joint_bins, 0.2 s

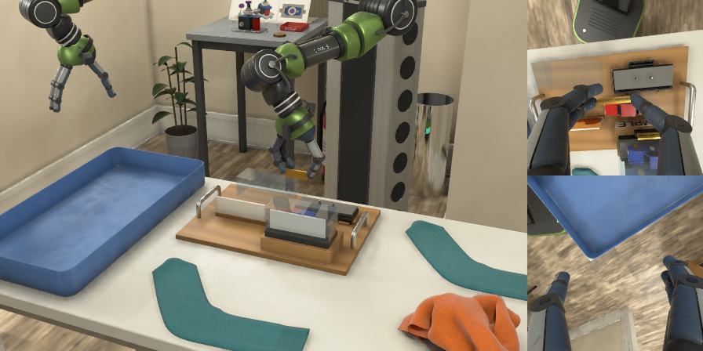R joints 4 45 31 -3 -116 -5, 627 -266 221, 0 0 -100, 100 0 0, 126, tips 0 -75 146, 12 74 147, -12 74 147. L joints -7 -4 87 -31 -106 -74, 365 224 119, -18 -11 -98, -28 96 -5, 41, tips 0 30 145, 12 -25 146, -12 -33 147. Torso joints 820. Base. Camera 1231 1172 705, -57 -70 -42, -77 64 -2

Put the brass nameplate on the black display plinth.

128 129 126 128 129 128 255 128 128 128 128 128 128 128 128 128 137 110 138 126 139 125 55 128 127 128 128 128 128 128 128 128 128 128 128 128
